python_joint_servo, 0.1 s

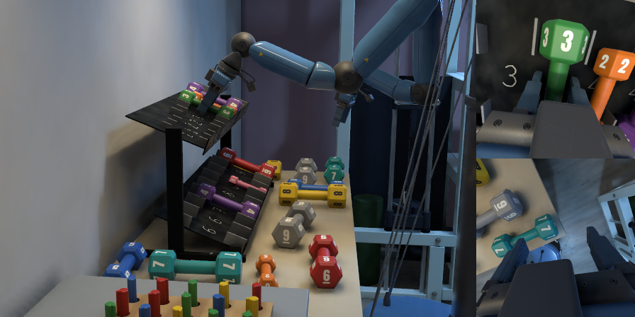R joints 38 -11 120 8 -94 -25, 363 -402 211, 29 -6 -95, -20 -98 0, 94. L joints 7 34 80 2 -81 -3, 734 286 341, 53 3 -84, 6 -100 0, 43. Torso joints 774. Base. Camera 230 2139 587, 21 -96 -21, -98 -21 0
right.servo_j([0.670, -0.194, 2.100, 0.136, -1.636, -0.440])
right.gripper.move(0.094)
left.servo_j([0.119, 0.592, 1.390, 0.033, -1.418, -0.053])
left.gripper.move(0.043)
torso.move(0.774)
base.move(0.000, 0.000, 0.000)

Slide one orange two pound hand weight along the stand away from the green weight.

right.servo_j([0.671, -0.194, 2.101, 0.136, -1.636, -0.441])
left.servo_j([0.120, 0.581, 1.449, 0.033, -1.466, -0.053])
